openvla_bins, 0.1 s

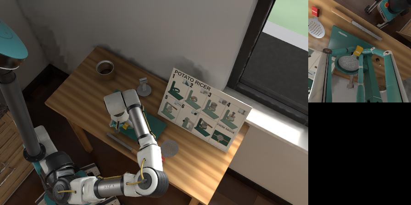R -144 110 1505, 6 37 93, -82 -51 26, 21, tips 0 -23 197, 10 10 196, -8 10 196. Base. Camera 1500, -1 -48 -88

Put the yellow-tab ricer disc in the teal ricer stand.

116 118 118 131 125 132 75 128 121 128 137 132 129 118 132 129 128 128 128
